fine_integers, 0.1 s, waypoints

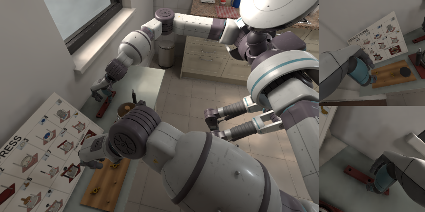R 913 51 49, 0 0 -100, 98 -20 0, 42, tips 21 27 153, 29 89 154, 5 89 155. L 746 474 234, 0 0 -100, -100 -3 0, 27, tips 21 -34 153, 29 -81 155, 6 -82 155. Base. Camera 587 640 715, -1 -64 -77, -100 -2 2
91259,5104,4937,24304,19903,55,4189,2123,2674,15296,2948,8877,15415,534,8929,15460,74578,47385,23355,-22569,21845,-22,2705,2127,-3433,15287,2947,-8146,15464,564,-8210,15452,0,0,0

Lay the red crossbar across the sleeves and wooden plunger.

91314,5122,5016,24176,20058,51,4117,2141,2732,15301,2945,8881,15412,537,8934,15456,74990,52393,23355,-23124,21265,-67,2689,2121,-3461,15289,3040,-8165,15471,567,-8209,15450,62,17,-4
